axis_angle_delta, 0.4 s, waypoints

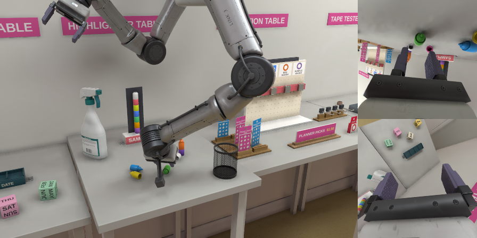R 465 96 472, 43 54 -72, 82 10 56, 94. L 121 191 57, -10 -70 -71, 99 -15 0, 38. Base. Camera 15 1111 536, 6 -94 -34, -100 -6 0

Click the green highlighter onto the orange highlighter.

left position: -0.2 -2.2 -3.3; rotation: -0.69 -0.01 -0.73 0.5
base: 0.0 0.0 0.0
